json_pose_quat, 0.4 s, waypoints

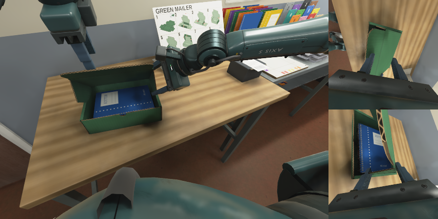R 486 -75 132, 49 58 -65, 75 9 65, 67. L 466 78 243, 25 -1 -97, 97 0 25, 48. Base. Head -14 46. Camera 107 -19 395, 67 -17 -72, -24 -97 0
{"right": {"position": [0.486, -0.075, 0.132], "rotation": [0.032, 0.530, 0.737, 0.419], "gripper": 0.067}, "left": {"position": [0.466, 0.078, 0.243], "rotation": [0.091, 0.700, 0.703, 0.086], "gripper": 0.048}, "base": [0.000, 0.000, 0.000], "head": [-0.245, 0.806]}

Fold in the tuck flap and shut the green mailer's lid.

{"right": {"rotation": [0.032, 0.528, 0.738, 0.418], "gripper": 0.058}, "left": {"position": [0.456, 0.078, 0.223]}, "head": [-0.243, 0.803]}
